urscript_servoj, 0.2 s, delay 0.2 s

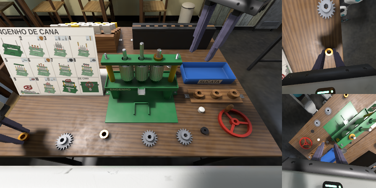R joints 125 38 -105 97 -62 94 -73, 440 -174 294, 0 1 -100, 77 64 1, 41. L joints 111 105 -125 121 78 -80 109, 278 466 27, -1 0 -100, -100 0 1, 33. Torso joints 330. Base. Head 0 55. Camera 142 0 508, 57 0 -82, 0 -100 0
servoj([2.1902, 0.6641, -1.8245, 1.7011, -1.0757, 1.6404, -1.2721]) # right
rq_move(173) # right
servoj([1.9345, 1.8315, -2.1844, 2.1187, 1.3585, -1.4021, 1.9081]) # left
rq_move(189) # left
set_torso([0.330])
set_base([0.000, 0.000, 0.0000])
set_head([0.0004, 0.9606])

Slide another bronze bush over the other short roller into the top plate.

servoj([2.2334, 1.0180, -1.8819, 1.9716, -1.1528, 1.6784, -1.3430]) # right
servoj([1.9341, 1.8312, -2.1848, 2.1190, 1.3574, -1.4024, 1.9091]) # left
rq_move(255) # left
set_base([0.000, 0.000, -0.0002])
